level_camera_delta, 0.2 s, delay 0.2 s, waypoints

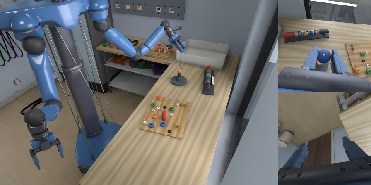R -459 761 473, 11 93 -36, 78 15 61, 94. L 297 677 1363, 57 71 -42, -60 0 -80, 37. Base. Camera 1003, -4 63 78, 100 6 0

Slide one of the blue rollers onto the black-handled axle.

R500500500 L500577500500500500490 B500500500
